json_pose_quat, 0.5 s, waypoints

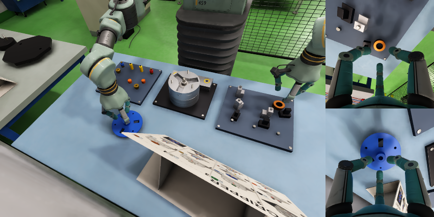R 678 -175 62, 0 0 -100, -49 87 0, 39, tips 0 -28 147, 24 14 147, -24 14 147. L 386 369 82, 0 0 -100, -56 -83 0, 48, tips 0 32 146, 27 -16 147, -28 -16 147. Base. Camera 937 171 590, -52 -32 -79, -41 91 -10
{"right": {"position": [0.678, -0.175, 0.062], "rotation": [0.001, 0.254, -0.967, 0.001], "gripper": 0.039, "thumb": [0.000, -0.028, 0.147], "index": [0.024, 0.014, 0.147], "middle": [-0.024, 0.014, 0.147]}, "left": {"position": [0.386, 0.369, 0.082], "rotation": [0.001, 0.956, -0.294, -0.002], "gripper": 0.048, "thumb": [0.000, 0.032, 0.146], "index": [0.027, -0.016, 0.147], "middle": [-0.028, -0.016, 0.147]}, "base": [0.000, 0.000, 0.000]}

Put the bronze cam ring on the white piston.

{"right": {"position": [0.677, -0.175, 0.062], "gripper": 0.040}, "left": {"position": [0.386, 0.370, 0.078], "rotation": [0.002, 0.884, -0.468, -0.003], "gripper": 0.051, "thumb": [0.000, 0.034, 0.146], "index": [0.029, -0.017, 0.146], "middle": [-0.029, -0.017, 0.147]}}
